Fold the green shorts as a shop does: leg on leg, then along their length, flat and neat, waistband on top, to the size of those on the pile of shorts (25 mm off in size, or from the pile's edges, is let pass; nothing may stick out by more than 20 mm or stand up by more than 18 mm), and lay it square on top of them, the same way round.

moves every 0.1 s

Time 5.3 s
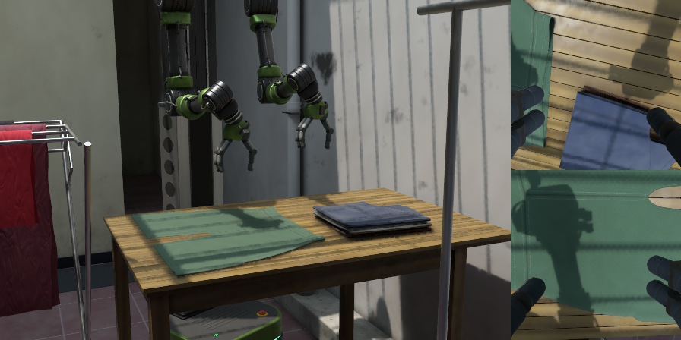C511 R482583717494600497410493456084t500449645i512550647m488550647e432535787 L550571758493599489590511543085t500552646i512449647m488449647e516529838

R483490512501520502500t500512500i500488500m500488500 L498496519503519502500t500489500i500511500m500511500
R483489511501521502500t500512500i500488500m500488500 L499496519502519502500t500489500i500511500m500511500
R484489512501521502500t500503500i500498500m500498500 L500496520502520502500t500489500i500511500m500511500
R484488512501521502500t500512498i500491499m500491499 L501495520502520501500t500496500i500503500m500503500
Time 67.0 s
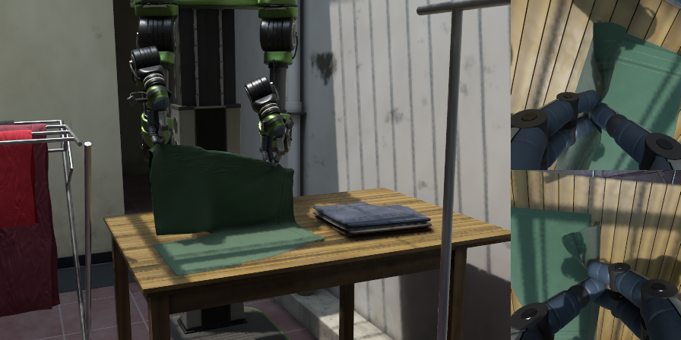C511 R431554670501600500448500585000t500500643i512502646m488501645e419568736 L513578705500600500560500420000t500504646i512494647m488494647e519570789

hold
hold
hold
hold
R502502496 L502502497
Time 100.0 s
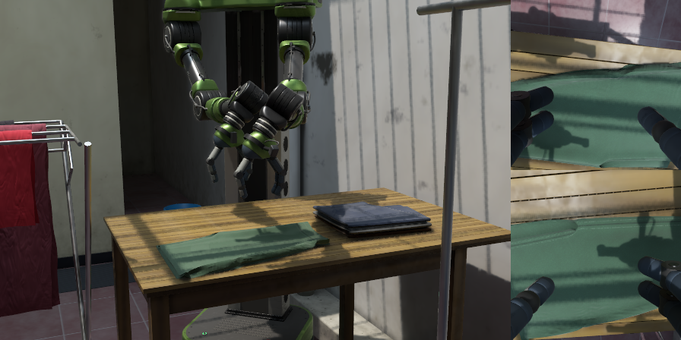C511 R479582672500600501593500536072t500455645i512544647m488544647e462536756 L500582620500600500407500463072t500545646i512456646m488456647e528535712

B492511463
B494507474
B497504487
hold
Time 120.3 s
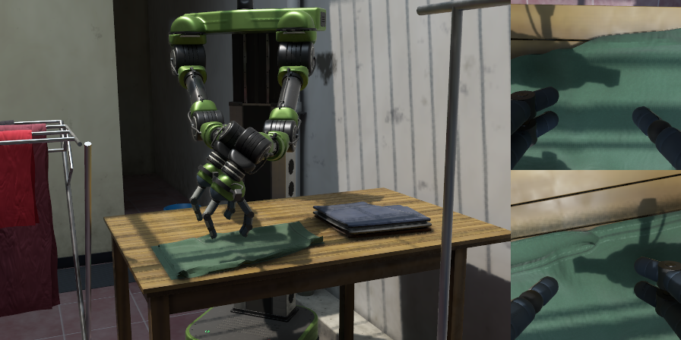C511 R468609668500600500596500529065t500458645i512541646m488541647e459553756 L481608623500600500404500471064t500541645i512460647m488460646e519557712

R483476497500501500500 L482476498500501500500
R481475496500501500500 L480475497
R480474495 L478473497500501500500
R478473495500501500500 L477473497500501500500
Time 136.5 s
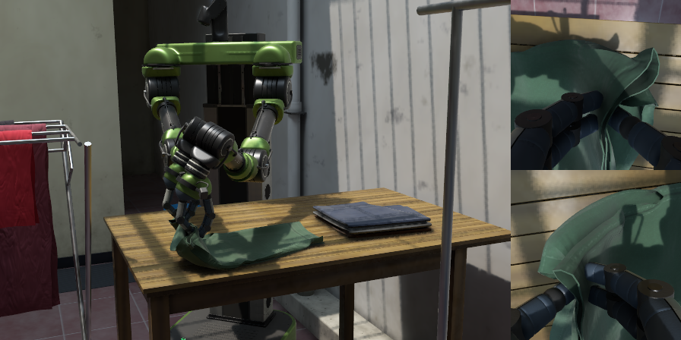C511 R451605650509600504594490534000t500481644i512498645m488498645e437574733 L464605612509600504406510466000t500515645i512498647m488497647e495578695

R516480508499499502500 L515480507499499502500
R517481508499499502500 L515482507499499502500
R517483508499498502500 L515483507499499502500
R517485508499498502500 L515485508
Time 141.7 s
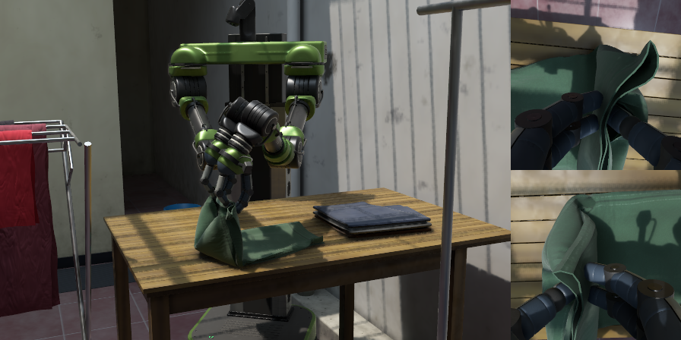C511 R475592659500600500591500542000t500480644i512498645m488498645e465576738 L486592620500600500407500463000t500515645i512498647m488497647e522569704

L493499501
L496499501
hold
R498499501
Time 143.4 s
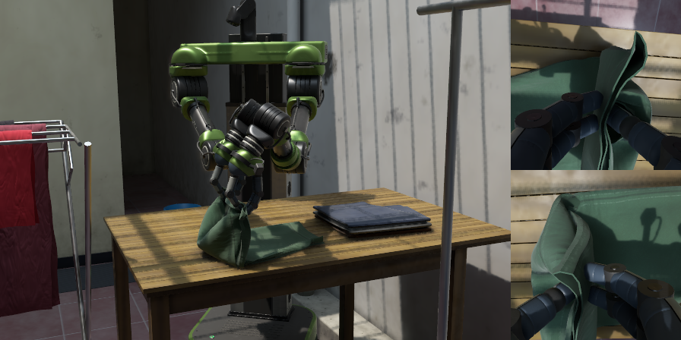C511 R482593661498600499591503540000t500480644i512498645m488498645e469577740 L493593622498600499406498465000t500515645i512498647m488497647e527574706

R514505506499501502500 L514504506499501502500
R514506506 L514505506499501502500
R514506506499501502500 L515506506
R514507506 L515507506500501501500
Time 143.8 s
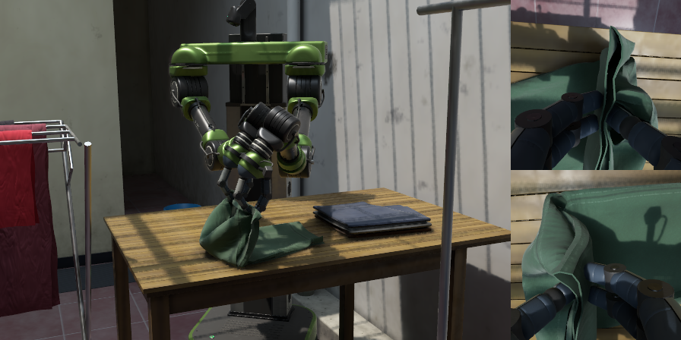C511 R487596662495600498592505539000t500480644i512498645m488498645e472577741 L499596624496600498406495466000t500515645i512498647m488497647e530577708

R515508506499502501500 L515509506499501501500
R515510506499502501500 L515509506499501502500
R515510507499502502500 L515510506499501502500
R515511507 L515510506
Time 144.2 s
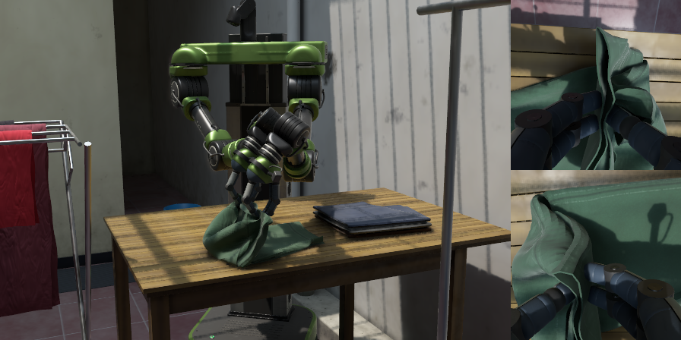C511 R492599664493600497593507537000t500480644i512498645m488498645e474577743 L504599625493600497406493467000t500515645i512498647m488498647e534581710

R514512507499501502500 L515511506499501502500
R515512506499502502500 L515512507
R515513506 L514512506499501502500
R515512506499502502500 L514513506499501502500
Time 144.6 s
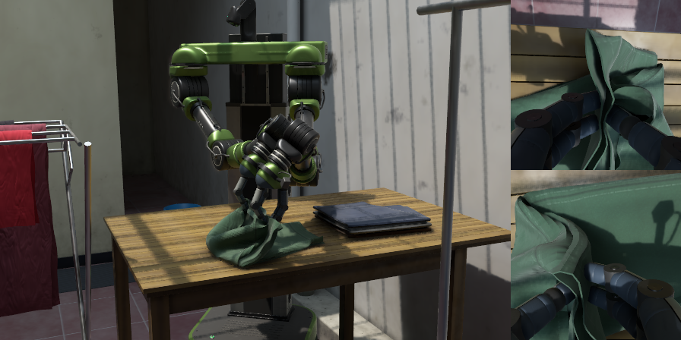C511 R497604666491600497593510535000t500480644i512498645m488498645e477577745 L509604627491600497406491468000t500515645i512498647m488498647e537586713

R514513506 L515512506499501502500
R514513506499501502500 L514513506499501502500
R513514506498501502500 L514513506499501502500
R514514506498502502500 L514514506499501502500
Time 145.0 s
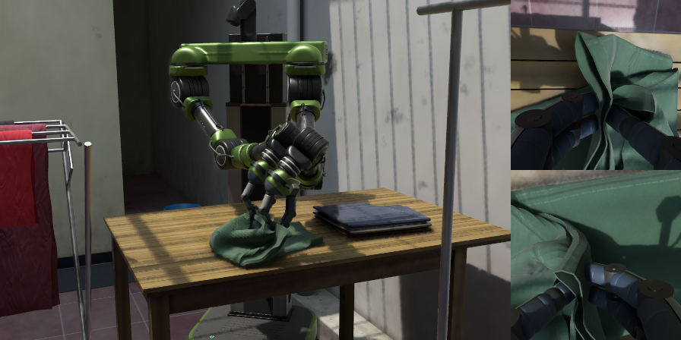C511 R502609667488599495593512534000t500480644i512498645m488498645e480577746 L514608628489599495406488469000t500515645i512498647m488498647e540589715

R513515506498502502500 L514515506499501503500
R513515506499502503500 L514516506499501503500
R513516506499501503500 L514517506499501503500
R513516506499501503500 L512516505498501503500
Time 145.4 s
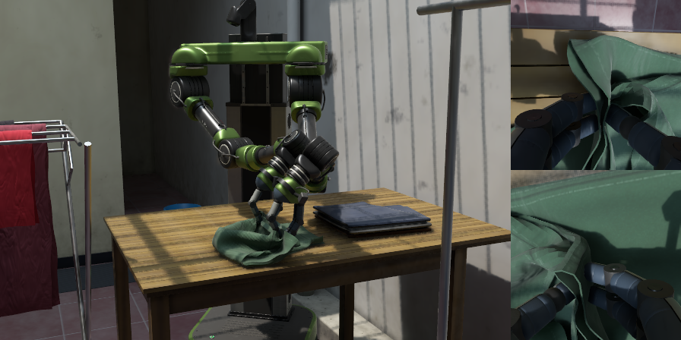C511 R507614669485599494593516532000t500480644i512498645m488498645e483576748 L519614630485599494406484471000t500515645i512498647m488498647e544593719

R509511504 L509511504
R504505503
hold
hold
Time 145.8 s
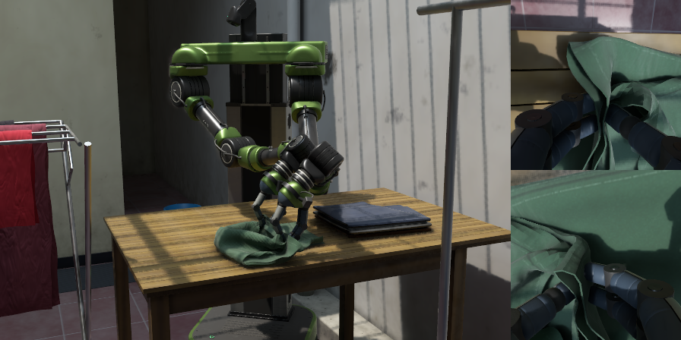C511 R509617669484598494593517531000t500480644i512498645m488498645e484576748 L521617630484598493406482471000t500515645i512498647m488498647e545595721

hold
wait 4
R501502502499500501500 L501502502
R502505502 L503506503500500501500
R503507503499500502500 L504508503499500502500
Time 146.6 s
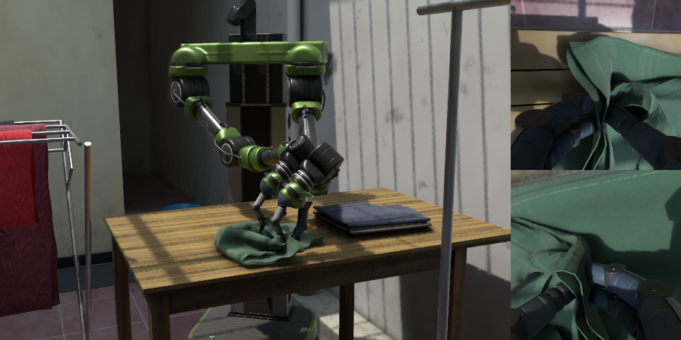C511 R509617669483598493593518531000t500480644i512498645m488498645e485576749 L521617631483598493406482471000t500515645i512498647m488498647e545595721

R502506503 L504508503
R502505503 L503506502499500502500
R501503502499500501500 L502504502
hold
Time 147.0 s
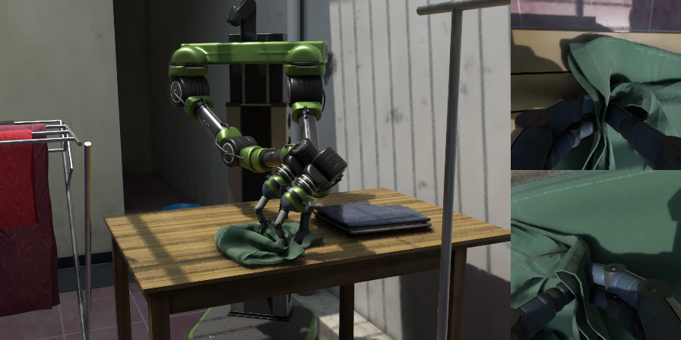C511 R510620670482598493593520531000t500480644i512498645m488498645e486575749 L522620631481598493406480471000t500515645i512498647m488498647e546596723

hold
Ri500491496
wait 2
Rt500509497i500495497m500494497 Lt500486494i500509495m500509495
Rt500498500i500513501m500512501 Lt500501498i500492499m500491499
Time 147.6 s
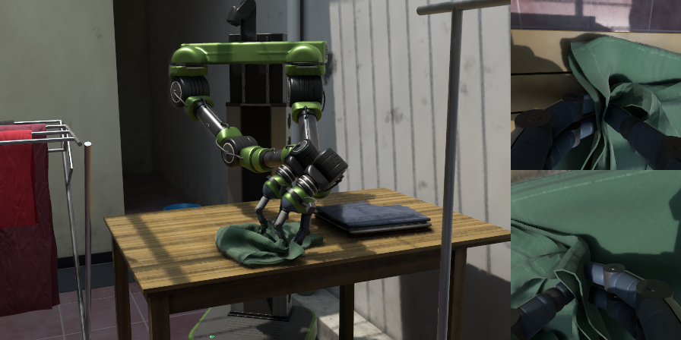C511 R510620670481598492593520531001t500480644i512498645m488498645e486575749 L522620631481598493406480471001t500515645i512497647m488497647e546597723

Rt500486501i500528502m500531502 Lt500518500i500473500m500473500
Rt500481502i500532502m500535501 Lt500524500i500469500m500468500
Rt500484501i500524501m500525500 Lt500521501i500473500m500473500
Ri500518500m500516500 Lt500510500
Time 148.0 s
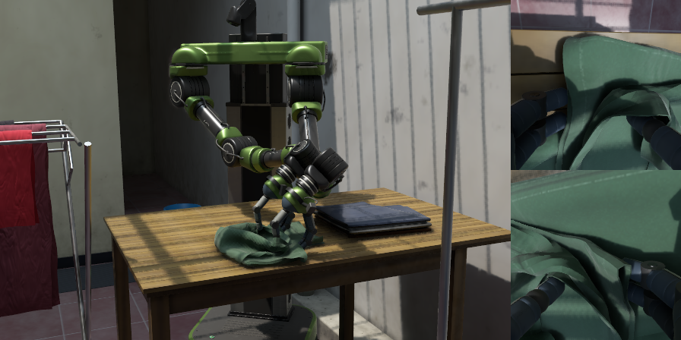C511 R510620670481598492593520531050t500463645i512529647m488532647e486575749 L522620631481598493406480471054t500537645i512467647m488466647e546597723

Rt500497500m500508500
Lm500498500
hold
hold
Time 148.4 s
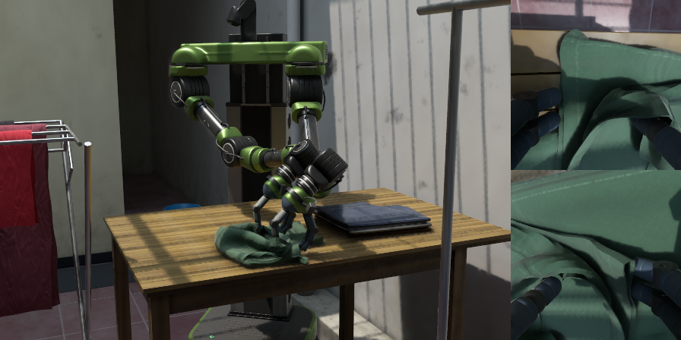C511 R510620670481598492593520531059t500461645i512537647m488537647e486575749 L522620631481598493406480471059t500539645i512463647m488462647e546597723

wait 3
R500499502 L500498502
R500498502
hold
L500498501
R500498502 L500498501
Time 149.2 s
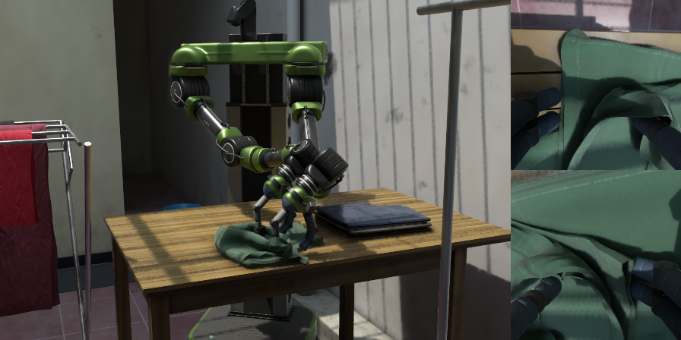C511 R511620670481598492593520531059t500461645i512537647m488537647e486575749 L523620631481598493406480471059t500539645i512463647m488462647e547597723

R500497502500500499500 L500497501
R500495502 L500495502500500499500
R500493501501500498500 L501493502501500498500
R500491501502499497500 L500491502501500497500
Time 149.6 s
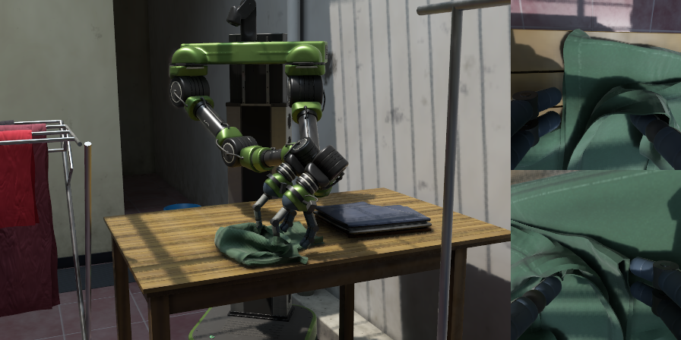C511 R511618670482598493593519531059t500461645i512537647m488537647e486575749 L523619632482598493406481471059t500539645i512463647m488462647e547596722

R499489501502499496500 L500489501501500496500
R499488502502499495500 L499487501501500495500
R498487502502499495500 L499486501502499495500
R498486501502498496500 L498486501502499496500
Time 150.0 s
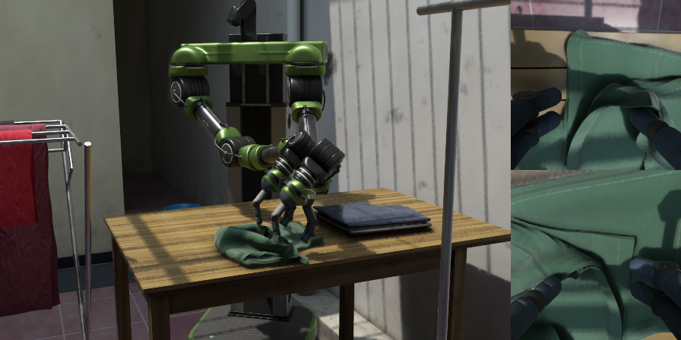C511 R511614670488599495594513533059t500461645i512537647m488537647e485576748 L523615632487599495405486470059t500539645i512463647m488462647e545595720

R497486501502498496500 L498486501502499496500
R496485501502498496500 L496484501501500496500
R494483500501498496500 L494483501502500495500
R492483500502497496500 L493482501502499495500
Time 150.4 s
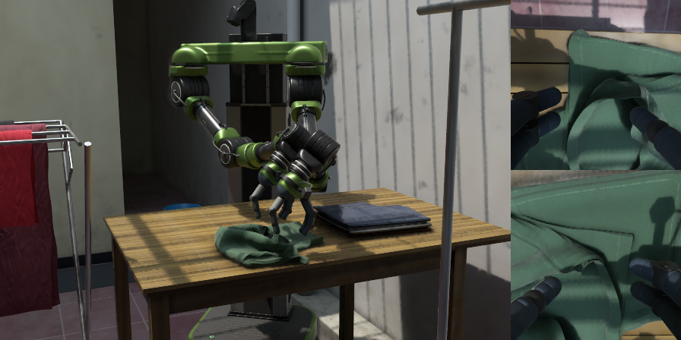C511 R510609670493600497593508535059t500461645i512537647m488537647e483576748 L522610631492600497405492470059t500539645i512463647m488462647e544592718

R490482500502497496500 L492481500502499496500
R489481500502497496500 L491481500502498496500
R489479500502497495500 L489480500502498496500
R488479498502496495500 L488478501502498495500
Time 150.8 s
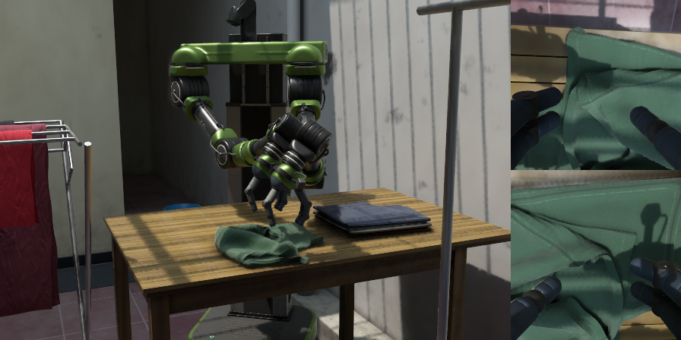C511 R507603670498600499592502539059t500461645i512537647m488537647e481576746 L519604631497600499405497467059t500539645i512463647m488462647e541588715

R489482498501496496500 L490481501501499496500
hold
R497495500
hold
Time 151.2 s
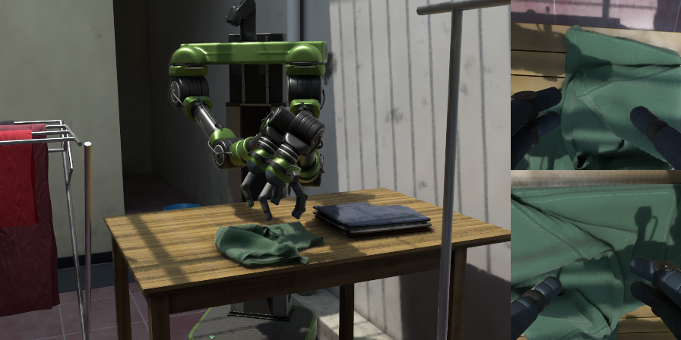C511 R505600669501600500591499542059t500461645i512537647m488537647e479576745 L517600631500600500406500467059t500539645i512463647m488462647e539586713

hold
hold
L499498501
R499495502e500495499 L499495501e500494499
R499488502e500488499 L499488501e500488499
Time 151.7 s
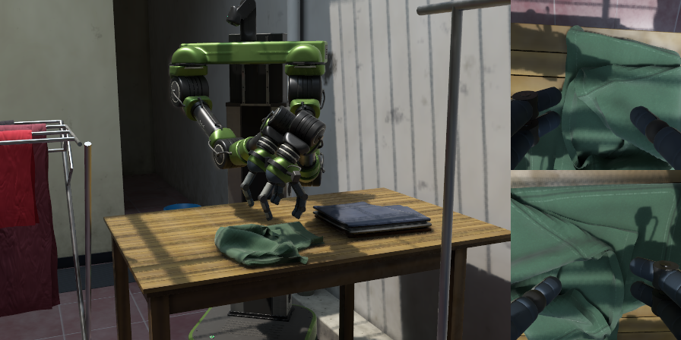C511 R505599669501600500591500542059t500461645i512537647m488537647e479576745 L517599631500600500406500467059t500539645i512463647m488462647e539586713

R499479502e500479499 L500479502e500479499
R499472501e500472498 L500471502e500473498
R499467501e500469497 L500466502e500469497
R499467501e500469497 L499467501e500469497
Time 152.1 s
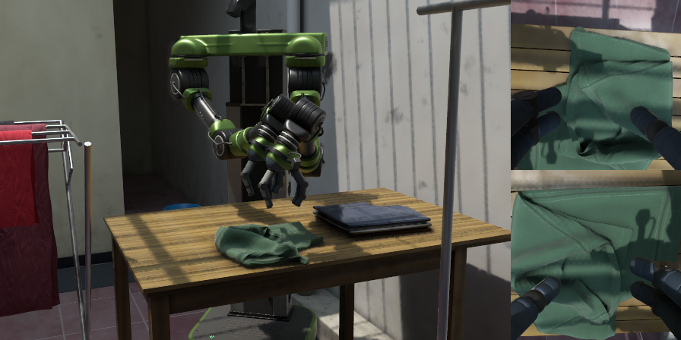C511 R505590669501600500591500542059t500461645i512537647m488537647e479568745 L517590631500600500406500467059t500539645i512463647m488462647e539578713

R499470501e500470498 L499470501e500470498
R499472501e500471499 L499472501e500471499
R499472502e500471499 L499472501e500471499
R500471502e500471499 L499471501e500471499
